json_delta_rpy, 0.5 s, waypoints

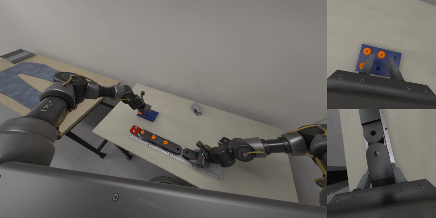R 327 -147 42, 15 48 -87, 95 -31 0, 52. L 633 198 71, 45 -14 -88, -29 -96 0, 39. Base. Camera 125 9 745, 61 7 -79, 12 -99 0

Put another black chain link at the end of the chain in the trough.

{"right": {"position": {"x": 0.3, "y": 3.2, "z": -7.1}, "rotation": {"roll": 0.1, "pitch": -0.1, "yaw": -0.1}, "grip": 0.35}, "left": {"position": {"x": -0.2, "y": 0.0, "z": 0.0}}}
